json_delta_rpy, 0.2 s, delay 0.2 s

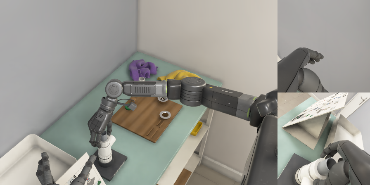R 612 -51 169, 0 0 -100, 14 99 0, 54, tips 15 12 125, 24 81 126, 6 81 126, -10 41 66, -21 39 59. L 485 281 520, 42 -89 17, -90 -43 -1, 96, tips 15 12 123, 21 -106 124, 4 -106 125, -13 -107 122, -28 -104 102. Base. Camera 139 614 1142, 32 -68 -66, -90 -44 2

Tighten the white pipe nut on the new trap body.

{"right": {"position": {"x": -0.4, "y": -0.5, "z": 0.2}}, "left": {"position": {"x": -0.2, "y": -0.5, "z": 0.2}}}
